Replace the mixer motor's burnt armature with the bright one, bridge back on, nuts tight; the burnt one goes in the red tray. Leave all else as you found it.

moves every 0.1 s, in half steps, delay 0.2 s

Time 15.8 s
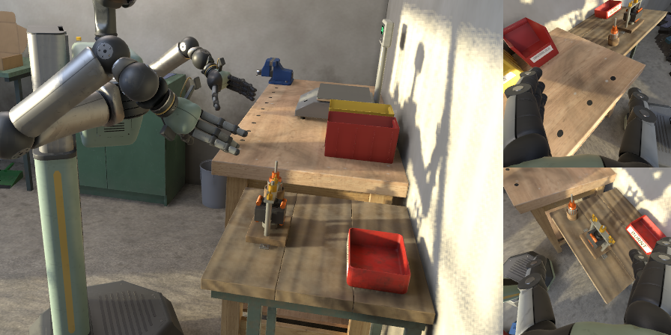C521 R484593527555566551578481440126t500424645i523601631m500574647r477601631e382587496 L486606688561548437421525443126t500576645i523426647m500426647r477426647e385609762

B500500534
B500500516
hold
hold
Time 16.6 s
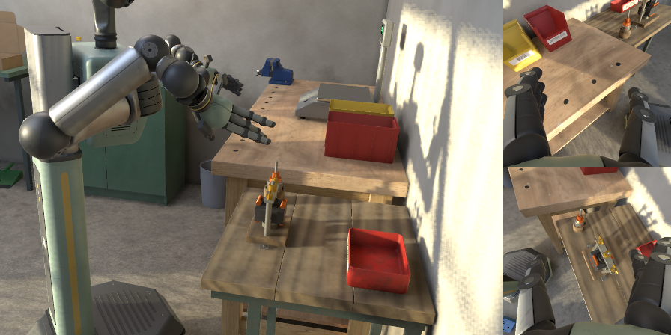C521 R494593538548568555586473457126t500428645i523600632m500571647r477600632e395584497 L478606698567548443428525435126t500576645i523426647m500426647r477426647e370609761

R507504493477474485500t500510500m500490500
R507504493476474487500t500508499m500490499
R507502493476474487500t500506499m500489499
R509502494478474487500t500506500m500489500
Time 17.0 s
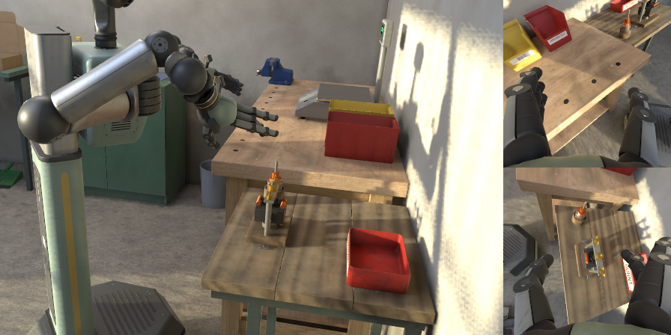C521 R496594537545573552589458482101t500439645i523600632m500558647r477600632e396576496 L478606698567548443428525435126t500576645i523426647m500426647r477426647e370609761

R509502494478472487500t500506500m500489500
R507502493478472487500t500508500m500489500
R507502493478472487500t500509500m500489500
R507502493478472487500t500509500m500489500
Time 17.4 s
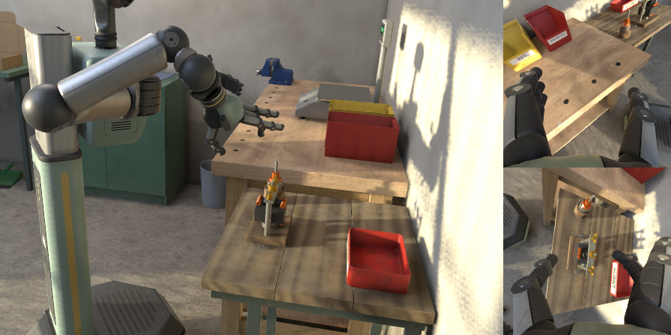C521 R498595536541577548586449508082t500445645i523600632m500544646r477600632e399569496 L478606698567548443428525435126t500576645i523426647m500426647r477426647e370609761

R509502494478470489500t500509500m500488500
R509502494478470489500t500509500m500488500
R509504494480470490500t500509500m500488500
R507504493480470490500t500509500m500495500
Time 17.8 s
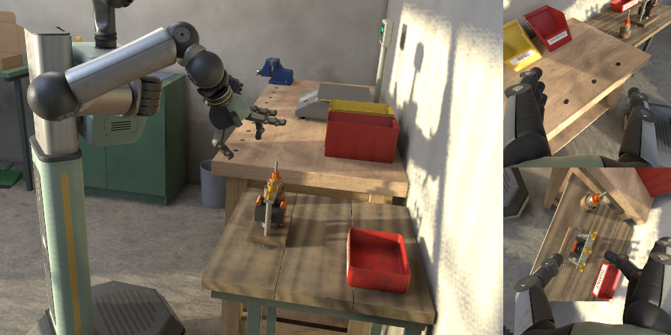C521 R501596534538582544577446535058t500455645i523600632m500531647r477600632e403563496 L478606698567548443428525435126t500576645i523426647m500426647r477426647e370609761

R508502491480470490500t500509500m500495500
R510502492482470490500t500510500m500497500
R509502494481468492500t500512500m500497500
R509502494481468492500t500509500m500499500
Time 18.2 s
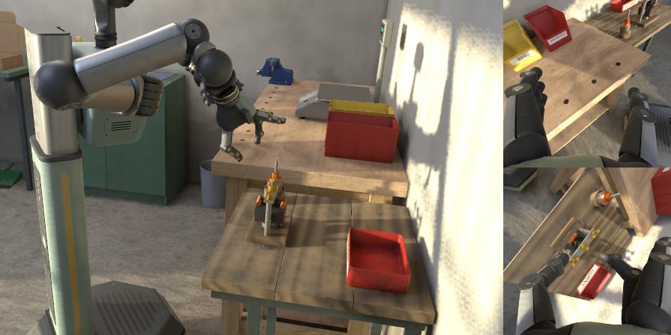C521 R503597532534585540561448559041t500465645i523600632m500524647r477600632e406557496 L478606698567548443428525435126t500576645i523426647m500426647r477426647e370609761

R509502494481468492500t500509498i500502498m500486496r500502498
R509504494481468492500t500502499i500503497m500499500r500503497
R509504494481468492500t500503500m500502501
R507502493481468494500
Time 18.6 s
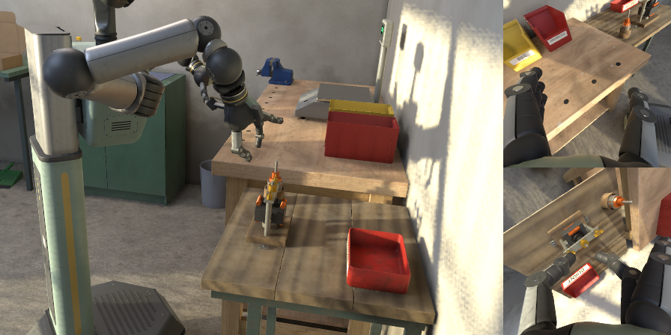C521 R506599531530589535541455579024t500474644i523599632m500516645r477599632e411551497 L478606698567548443428525435126t500576645i523426647m500426647r477426647e370609761

R507502493483468494500i500503498r500503498
R509504494485468495500
R509504494485466495500t500501500i500503497r500503497
R509504494483466494500
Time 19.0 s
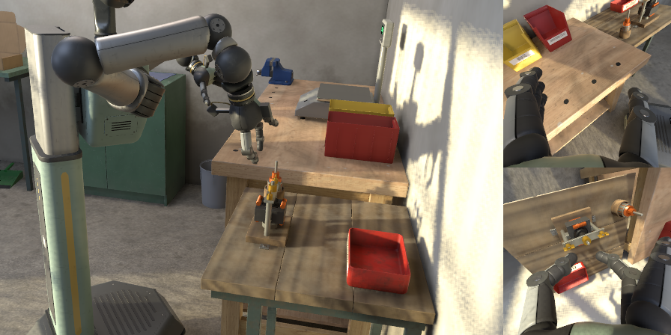C521 R508600529526592530518465592028t500476645i523601631m500521647r477601631e415546498 L478606698567548443428525435126t500576645i523426647m500426647r477426647e370609761

R507504495483466494500
R507504495484466497500
R507504493486466497500
R509506494486464497500
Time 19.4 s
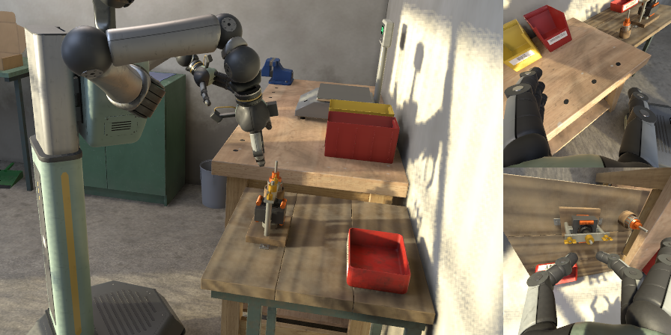C521 R510601528522594525493476597028t500476645i523603629m500521647r477603629e420541500 L478606698567548443428525435126t500576645i523426647m500426647r477426647e370609761

R507506495486464497500
R507506495486466497500
R507506495486466497500
R507506495486464499500
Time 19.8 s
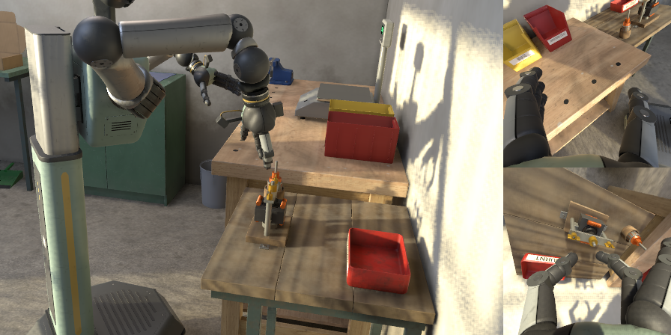C521 R512603527517596520466486593028t500476645i523603629m500521647r477603629e425536502 L478606698567548443428525435126t500576645i523426647m500426647r477426647e370609761

R507506495488464500500
R507506497488464500500
R505508497488464500500
R505508497487466502500
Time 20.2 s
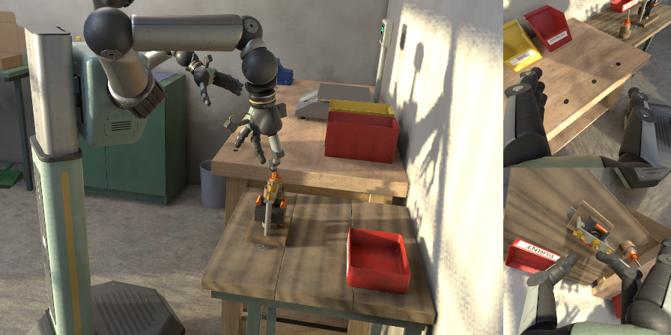C521 R514605526513598515442495581028t500476645i523603629m500521647r477603629e430532505 L478606698567548443428525435126t500576645i523426647m500426647r477426647e370609761

R505508497489466502500
R505508497489464502500
R503508496491462502500
R502510498491464502500
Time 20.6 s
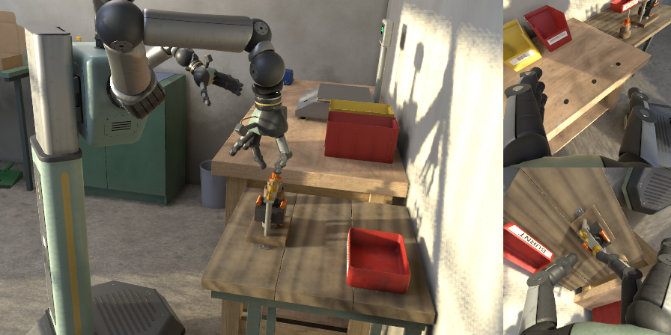C521 R516607525508599509422500563028t500476645i523603629m500521647r477603629e435528508 L478606698567548443428525435126t500576645i523426647m500426647r477426647e370609761

R502510498491464502500
R500510498491464504500
R500510498491464504500
R500512500491464504500
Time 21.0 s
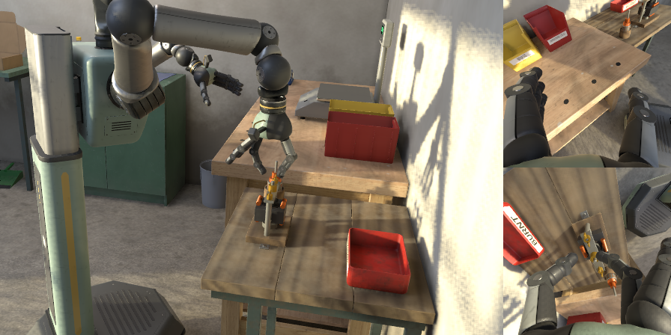C521 R517610524504600505408501539028t500476645i523603629m500521647r477603629e440525511 L478606698567548443428525435126t500576645i523426647m500426647r477426647e370609761

R498516502493470503500
R498518502496480501500
R498518500498490502500
R498516500
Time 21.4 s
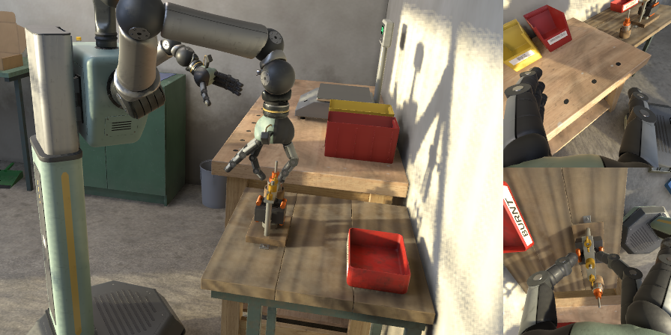C521 R517614524501600500402501517028t500476645i523603629m500521647r477603629e443524513 L478606698567548443428525435126t500576645i523426647m500426647r477426647e370609761

R498508500
hold
hold
hold
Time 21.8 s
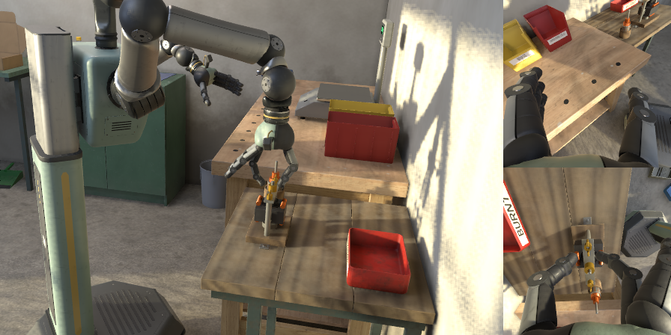C521 R517616524500600500401500516028t500476645i523603629m500521647r477603629e444525513 L478606698567548443428525435126t500576645i523426647m500426647r477426647e370609761

hold
hold
R496498501
hold
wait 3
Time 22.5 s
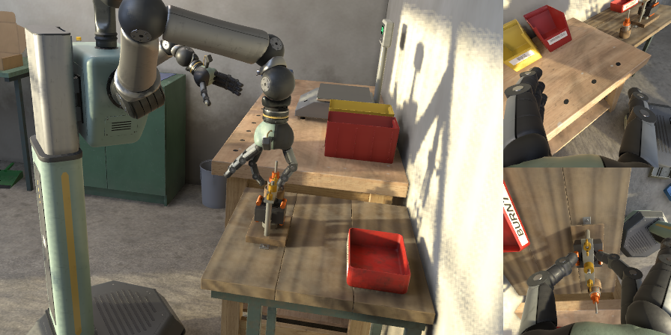C521 R517616524500600500401500516028t500476645i523603629m500521647r477603629e444525513 L478606698567548443428525435126t500576645i523426647m500426647r477426647e370609761

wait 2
R492506500
R488518500
R490524500502500500500
R494526501
R496520501
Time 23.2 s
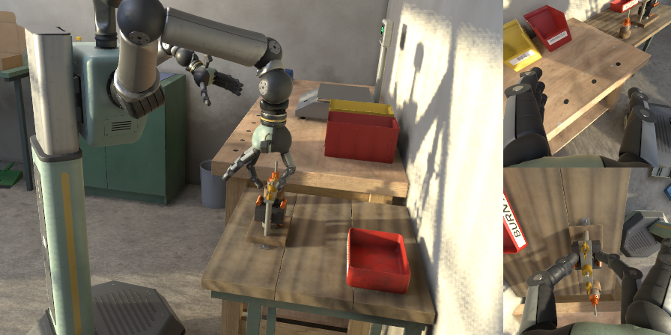C521 R515619524500600500401500516028t500476645i523603629m500521647r477603629e443526511 L478606698567548443428525435126t500576645i523426647m500426647r477426647e370609761

R496514501
R494506509
R490500518500498498500
R485498522500496500500
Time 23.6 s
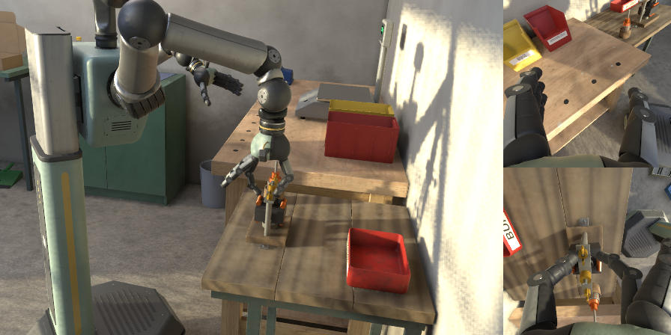C521 R515623526500600501401500516028t500476645i523603629m500521647r477603629e444528510 L478606698567548443428525435126t500576645i523426647m500426647r477426647e370609761

R480498518500496500500
R475498511500496500500
R471498502
R465498491500496500500t500503499
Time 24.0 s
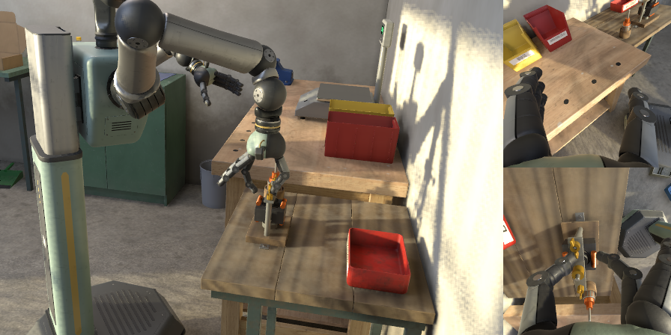C521 R512623529500600500401500513030t500474645i523603629m500521647r477603629e441528510 L478606698567548443428525435126t500576645i523426647m500426647r477426647e370609761

R465498481500496500500
R481496461500494500500t500504499
R504496452500494500500
R528498463500494500500
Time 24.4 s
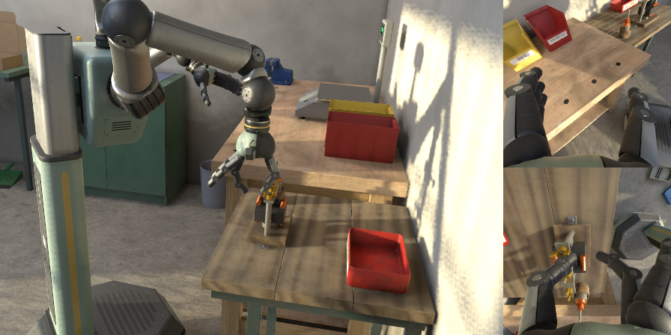C521 R506623525500600500400500509028t500476645i523603629m500521647r477603629e435527509 L478606698567548443428525435126t500576645i523426647m500426647r477426647e369609761

R546500485500494500500
R544500515500494500500
R527500540498494500500t500496501
R496498548500494500500t500495501
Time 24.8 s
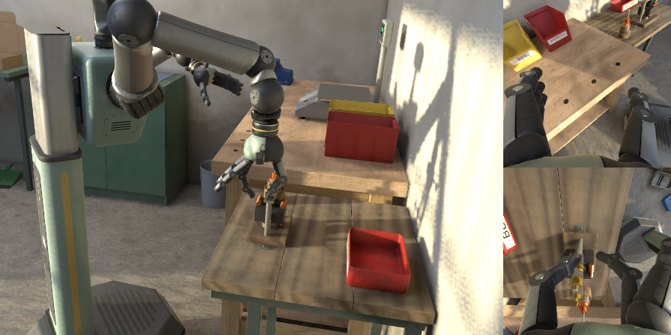C521 R513623521500600501400500505023t500481644i523603629m500522647r477603629e442527510 L478606698567548443428525435126t500576645i523426647m500426647r477426647e370609761

R467498540500494500500t500496501
R450496514500494500500
R448498485500494500500
R469498461500494500500
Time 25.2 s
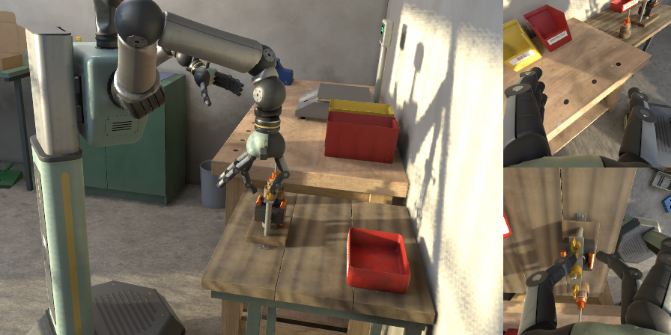C521 R510622528500600500400500500030t500474645i523603629m500522647r477603629e439527510 L478606698567548443428525435126t500576645i523426647m500426647r477426647e369609761

R498498449500494500500t500503500e491508494
R527498459500494500500t500503500e522512494
R547500481500494500500t500502500
R547500512500494500500
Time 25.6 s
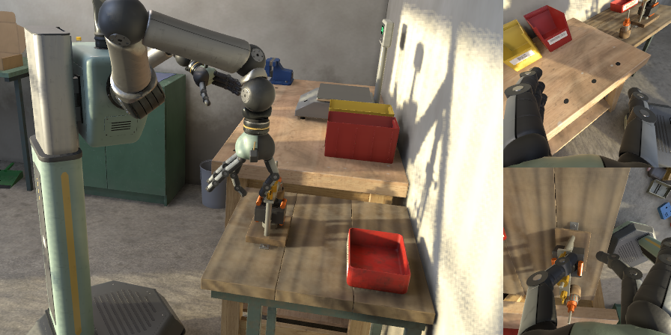C521 R508622520500600500400500495026t500478645i523603629m500522647r477603629e436528509 L478606698567548443428525435126t500576645i523426647m500426647r477426647e370609761

R531500537500494500500
R501498547500494500500t500496501
R471498543500494500500
R451496519500494500500t500498500e464510485
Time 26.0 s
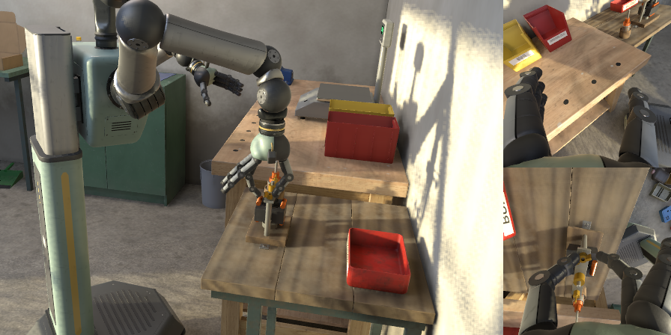C521 R514623526500600500400500491028t500476645i523603629m500522647r477603629e443528510 L478606698567548443428525435126t500576645i523426647m500426647r477426647e370609761

R447496489500494500500
R467498463500494500500t500502499
R494498450500494500500t500503499
R523498458500494500500t500504499
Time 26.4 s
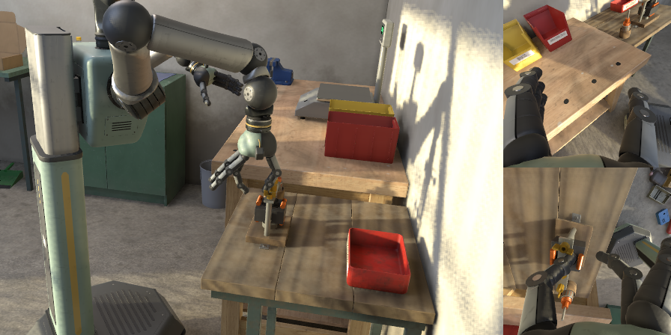C521 R506622524500600500401500486031t500473646i523603629m500522647r477603629e435529508 L478606698567548443428525435126t500576645i523426647m500426647r477426647e370609761

R544500476500494500500
R547500508500494500500
R536500534500494500500
R505498546500494500500t500497501
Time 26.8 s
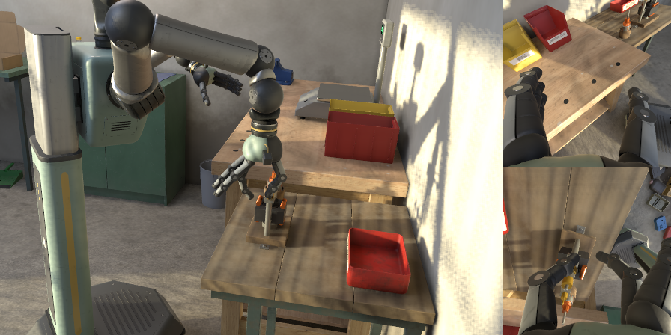C521 R513622519500600501402500482024t500480644i523603629m500522647r477603629e441529509 L478606698567548443428525435126t500576645i523426647m500426647r477426647e370609761

R474498546500494500500t500496501
R452496523500492498500t500497501
R446496495500492498500
R462498466500494500500
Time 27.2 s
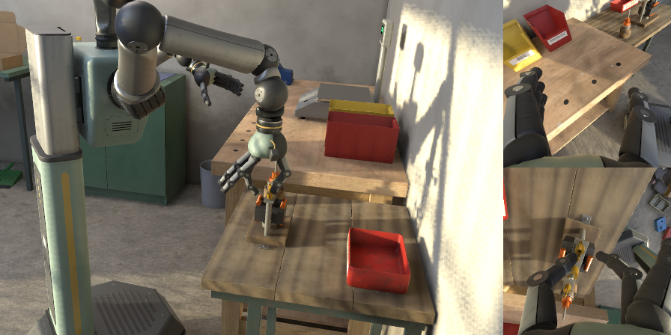C521 R511622527500600500403500477030t500474645i523603629m500522647r477603629e440529508 L478606698567548443428525435126t500576645i523426647m500426647r477426647e370609761

R488498451500494502500t500503499
R519498455500494502500
R542500474500494500500t500503499
R546500503500494500500
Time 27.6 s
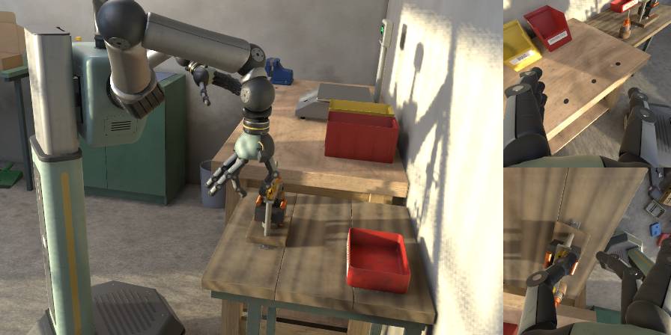C521 R507622519500600500404500472028t500476645i523603629m500522647r477603629e436528509 L478606698567548443428525435126t500576645i523426647m500426647r477426647e370609761

R539498528500496500500
R514498540500496498500t500497501
R492498541500494498500t500496501
R478498530
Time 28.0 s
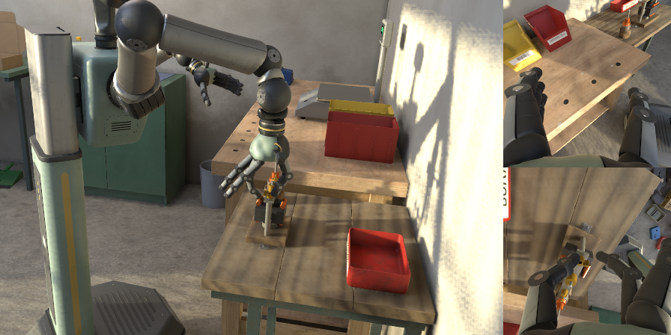C521 R515622522500600501405500468025t500479644i523603629m500522647r477603629e443529509 L478606698567548443428525435126t500576645i523426647m500426647r477426647e370609761

R476498518500496500500t500498501
R491498506
R508498502t500501500
R520502492
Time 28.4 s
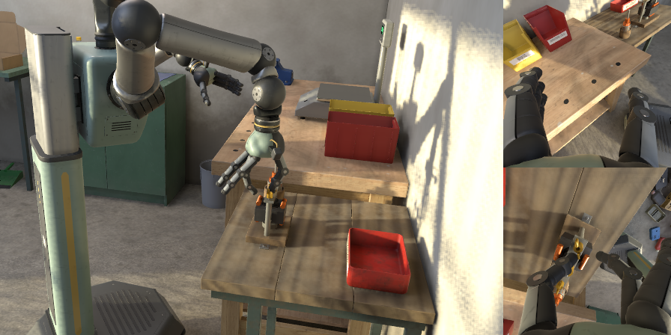C521 R512622526500600500406500465029t500475645i523603629m500522647r477603629e441528509 L478606698567548443428525435126t500576645i523426647m500426647r477426647e370609761

R522508484
R513506486
hold
hold
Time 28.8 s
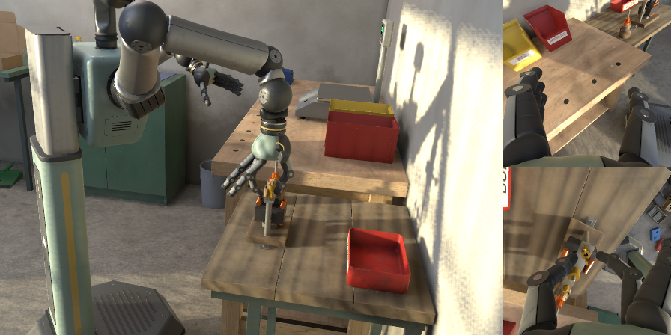C521 R516623524500600501406500465028t500476645i523603629m500522647r477603629e445529509 L478606698567548443428525435126t500576645i523426647m500426647r477426647e370609761

hold
Rt500502500m500498500
Rt500505500m500495500
Rt500505500m500495500
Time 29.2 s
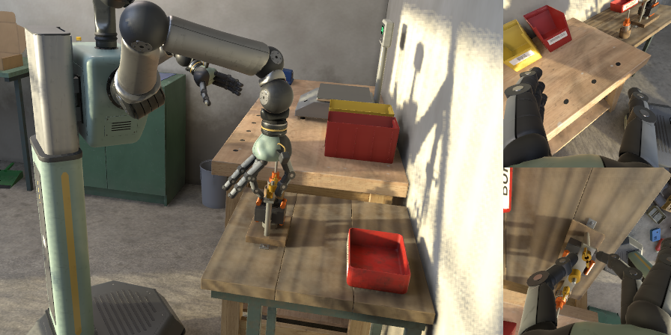C521 R516623524500600501406500465027t500477645i523603629m500521647r477603629e445529509 L478606698567548443428525435126t500576645i523426647m500426647r477426647e370609761

Rt500505500m500494500
Rt500505500m500494500
Rt500505500m500494500
Rt500505500m500494500
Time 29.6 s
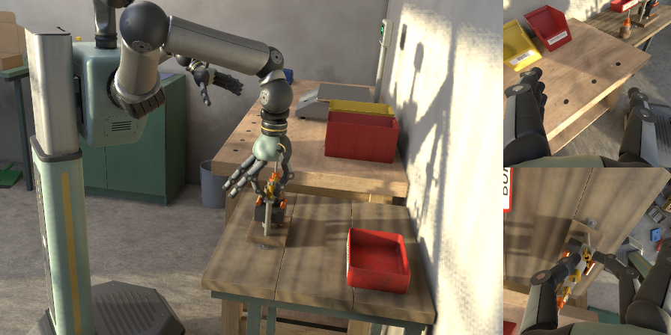C521 R516623524500600501406500465015t500482645i523603629m500515647r477603629e445529509 L478606698567548443428525435126t500576645i523426647m500426647r477426647e370609761

Rt500502499m500497498
Rt500504498i500497502m500492496r500497502
Rt500507497i500494505m500487494r500494505
Rt500508496i500494505r500494505
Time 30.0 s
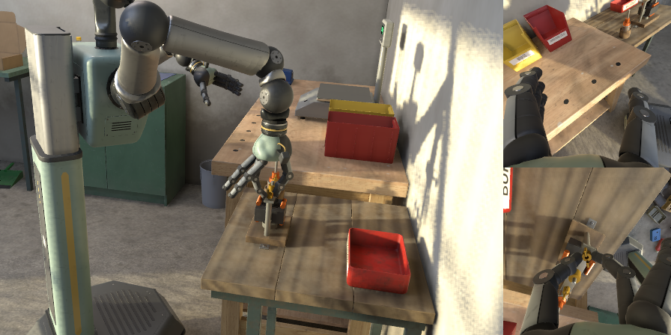C521 R516623524500600500406500465011t500484645i523602630m500513647r477602630e445529509 L478606698567548443428525435126t500576645i523426647m500426647r477426647e370609761

Rt500509497i500494505m500487495r500494505
Ri500494505r500494505
Rt500508497i500493505r500493505
Ri500493504r500493504
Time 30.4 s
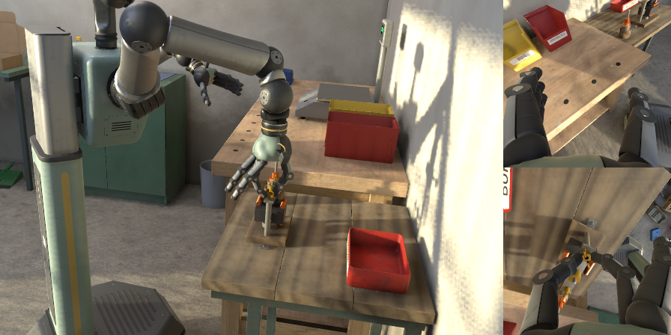C521 R516623524500600501406500465010t500485645i523595635m500512646r477595635e445529509 L478606698567548443428525435126t500576645i523426647m500426647r477426647e370609761

R498496500t500507497i500493504m500488495r500493504
R498486498t500506498i500493504m500489496r500493504
R498482491i500493504m500490496r500493504
R496498469i500493504r500493504
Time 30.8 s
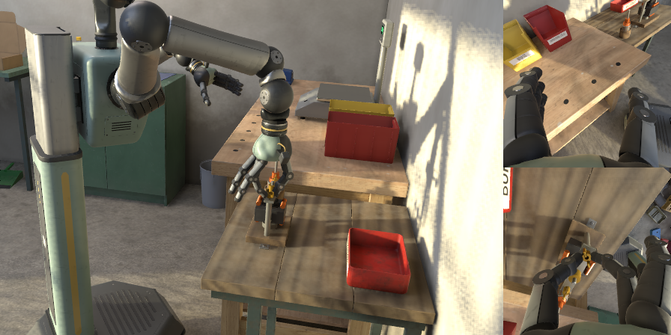C521 R516622524500600501406500465010t500485645i523586641m500512646r477586641e445529510 L478606698567548443428525435126t500576645i523426647m500426647r477426647e370609761

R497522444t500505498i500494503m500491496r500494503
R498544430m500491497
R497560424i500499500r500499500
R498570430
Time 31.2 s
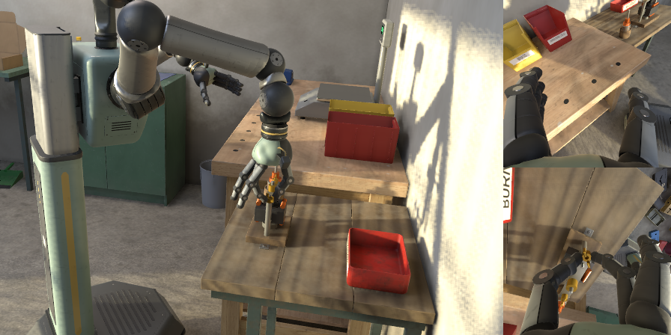C521 R516626513500600501406500465010t500485645i523579645m500512646r477579645e444530508 L478606698567548443428525435126t500576645i523426647m500426647r477426647e370609761

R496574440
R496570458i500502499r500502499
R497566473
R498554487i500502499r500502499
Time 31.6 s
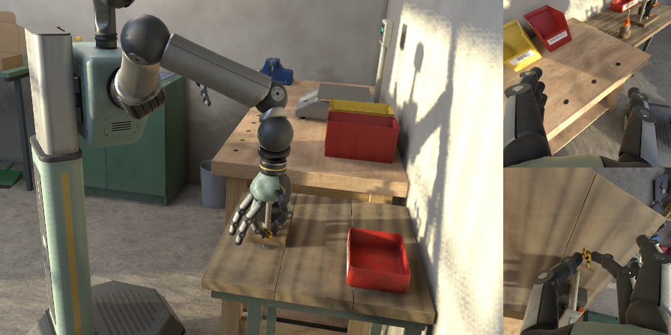C521 R516642500500600501406500465010t500485645i523579644m500512647r477579644e447537505 L478606698567548443428525435126t500576645i523426647m500426647r477426647e370609761

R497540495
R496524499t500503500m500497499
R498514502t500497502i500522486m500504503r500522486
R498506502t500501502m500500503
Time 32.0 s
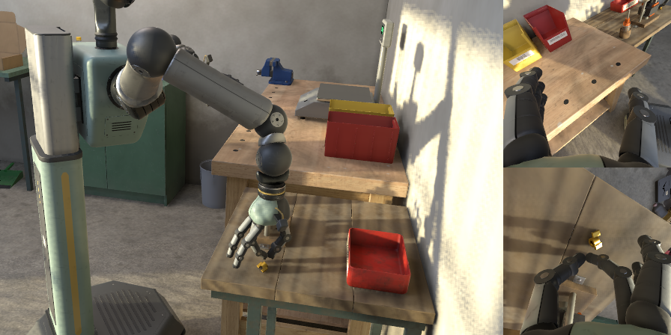C521 R516652498500600501406500465000t500489643i523581643m500505644r477581643e450541503 L478606698567548443428525435126t500576645i523426647m500426647r477426647e370609761

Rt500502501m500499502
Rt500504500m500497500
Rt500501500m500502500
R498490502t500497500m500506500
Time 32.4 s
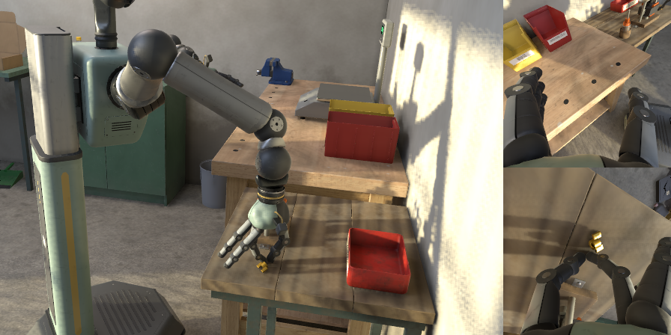C521 R516653499500600501406500465000t500489645i523602630m500506647r477602630e450542503 L478606698567548443428525435126t500576645i523426647m500426647r477426647e370609761

R498478502t500493500m500509500
R496476499503508496500t500490500m500511500
R496480499506518493500t500489500m500512500
R496486499508526491500t500488500m500512500
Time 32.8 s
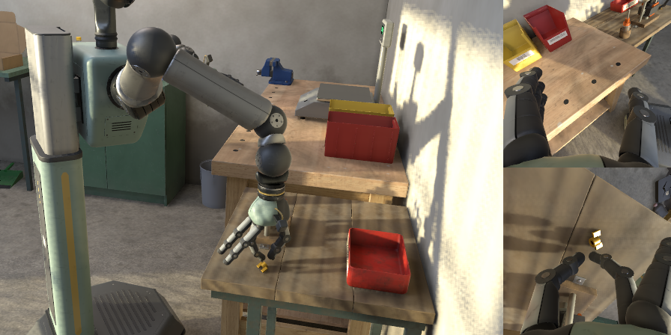C521 R516650499501600501405501468011t500485645i523602630m500514647r477602630e448541503 L478606698567548443428525435126t500576645i523426647m500426647r477426647e370609761

R495492497508530489500t500488500m500512500
R495492497511532488500t500487500m500512500
R495492495510534490500t500488500m500512500
R495492495512534490500t500491500
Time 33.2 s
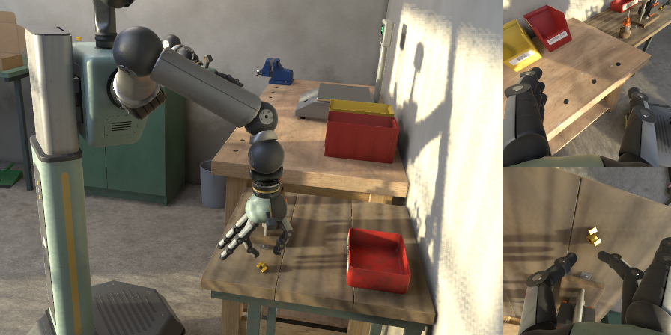C521 R515648498509599506401510489039t500471645i523602630m500528647r477602630e441541501 L478606698567548443428525435126t500576645i523426647m500426647r477426647e370609761

R495494495512532490500
R495494495514532491500
R493496493514532491500
R493496493516532491500
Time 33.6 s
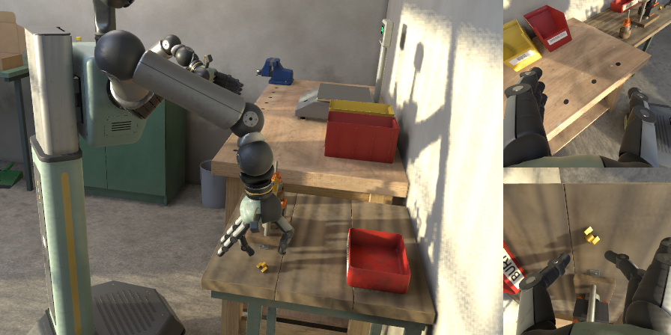C521 R515647497518598512403517515055t500463645i523602630m500536647r477602630e433544499 L478606698567548443428525435126t500576645i523426647m500426647r477426647e370609761

R493496493516532493500
R495494493516532493500
R495496493518530493500
R493498493518530493500
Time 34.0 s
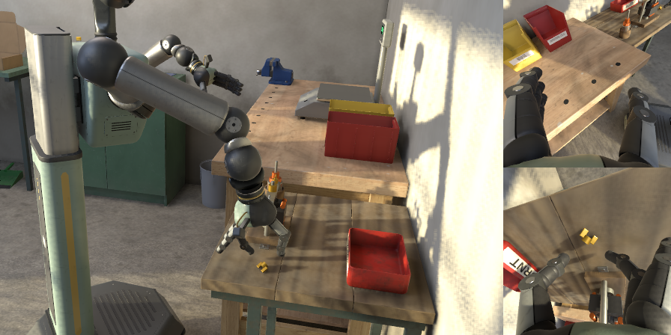C521 R515646495528594518411519541055t500463645i523602630m500536647r477602630e425547497 L478606698567548443428525435126t500576645i523426647m500426647r477426647e370609761

R493496493518530493500
R493496494520530494500e467534491
R495498493521530496500
R495500493521530496500
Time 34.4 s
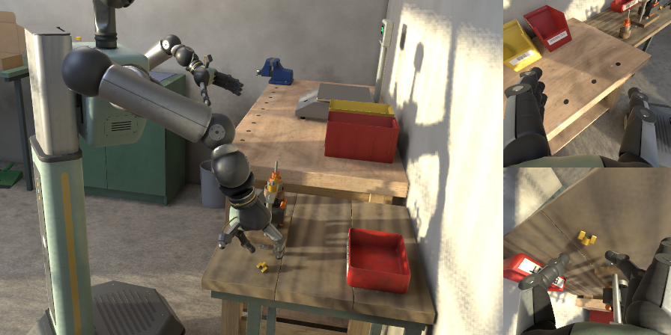C521 R514646494537590523423515562055t500463645i523602630m500536647r477602630e417553495 L478606698567548443428525435126t500576645i523426647m500426647r477426647e370609761

R495500495521528496500
R495500495521528496500
R495502495521528496500
R496504497519522498500
